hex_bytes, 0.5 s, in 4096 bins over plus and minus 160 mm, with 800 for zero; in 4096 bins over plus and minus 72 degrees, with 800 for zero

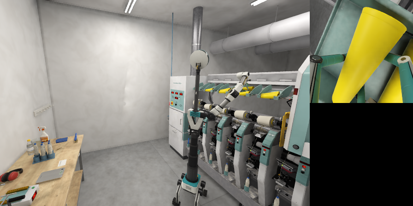R 1348 178 1936, 59 77 25, -71 64 -30, 27, tips 0 -21 199, 17 10 199, -17 10 199. Base. Camera 1925, 0 18 98, 100 0 0

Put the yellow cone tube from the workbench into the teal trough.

808815816800800800DAB800800800800800800800800800800800800
